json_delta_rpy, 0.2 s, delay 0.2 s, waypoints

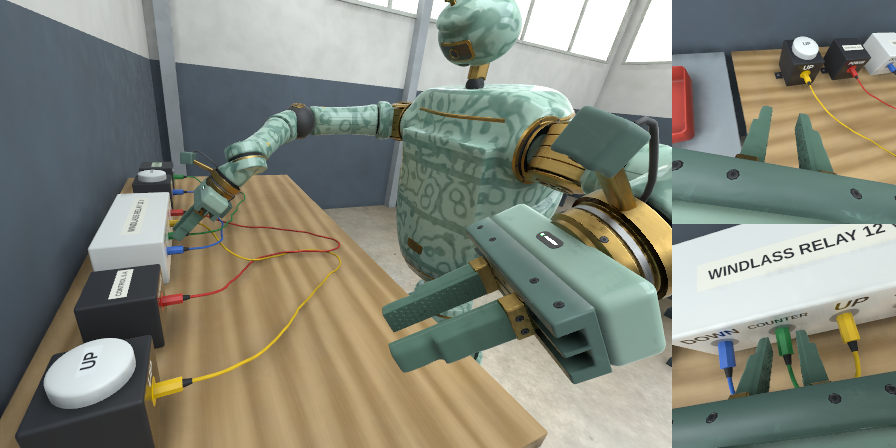R 702 -112 61, 68 0 -74, 0 -100 0, 26. L 530 425 216, 75 -33 -58, -40 -91 1, 26. Base. Camera 656 555 369, -40 -82 -40, -91 40 10

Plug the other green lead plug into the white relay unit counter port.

{"right": {"position": {"x": -29.3, "y": -0.7, "z": 43.7}, "rotation": {"roll": -0.4, "pitch": -0.4, "yaw": 0.2}}, "left": {"position": {"x": 0.2, "y": 0.3, "z": 0.4}, "rotation": {"roll": 0.2, "pitch": 0.4, "yaw": 0.0}}, "base": {"forward": 0.3, "left": 0.0, "turn_left": 0.0}}
